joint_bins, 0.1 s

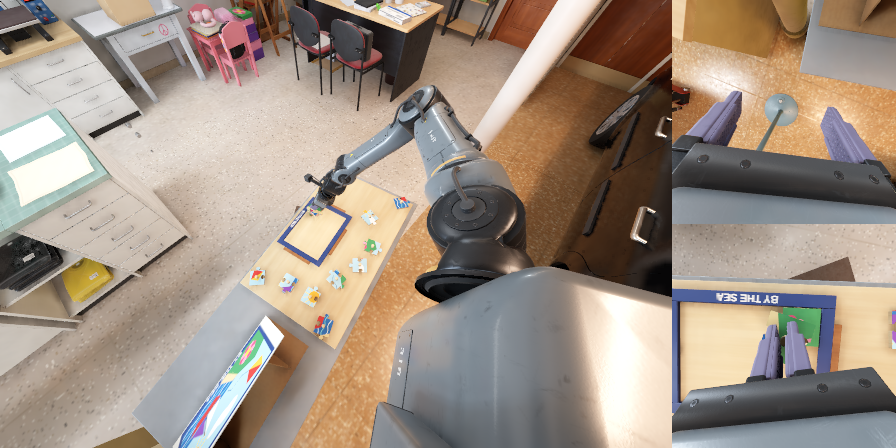R joints 55 77 -107 87 -12 -9 -83, 424 -549 85, 45 -2 -89, -3 -100 1, 10. L joints -27 -7 25 138 38 -97 102, 245 423 212, 23 12 -96, -25 -95 -18, 94. Torso joints 647. Base. Head -73 61. Camera 179 -62 902, 14 -46 -88, -96 -29 0

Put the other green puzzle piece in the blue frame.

129 124 128 124 127 134 117 1 128 128 128 128 128 128 128 255 128 128 128 128 128 128
